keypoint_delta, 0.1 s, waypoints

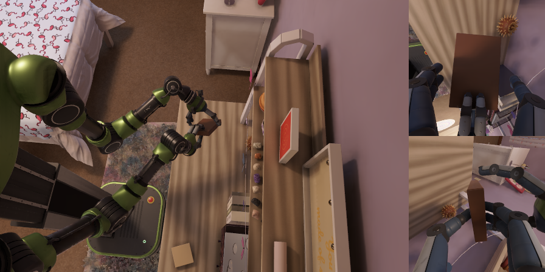R -15 1222 477, 40 59 70, -13 -72 68, 16, tips 0 -15 145, 12 18 147, -12 18 146. L 0 1227 528, 29 90 -32, 91 -36 -22, 122, tips 0 70 145, 12 -68 147, -12 -69 147. Camera 1539, 0 94 35, 100 0 0

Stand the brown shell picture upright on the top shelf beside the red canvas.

R500499500498490509501511489t500524488i500479491m500480491 L494480507504498499496502501t500500500i500499500m500500500
